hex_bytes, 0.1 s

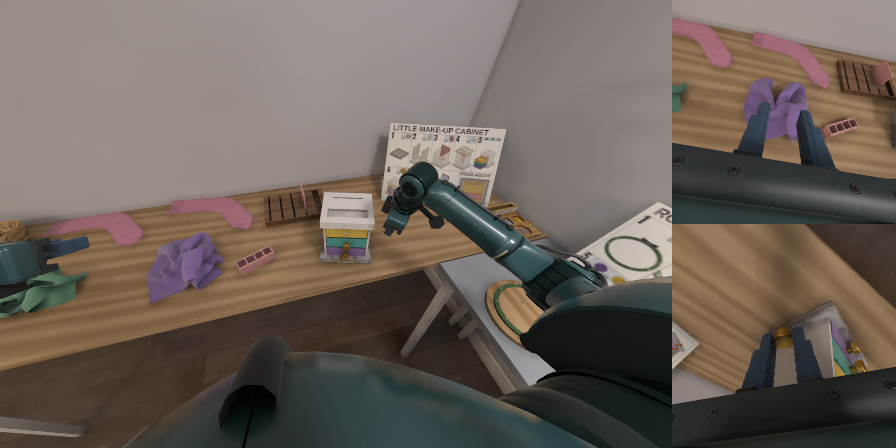R 157 458 457, -7 96 28, -45 22 -86, 19. L -456 288 247, -13 56 82, 99 -1 16, 30. Base. Head -15 44. Camera 587, 0 69 72, 100 0 0

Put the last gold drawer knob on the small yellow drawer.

7DB8927DD8FB81C70EFFB8018057FA800800800BAD800800800800800
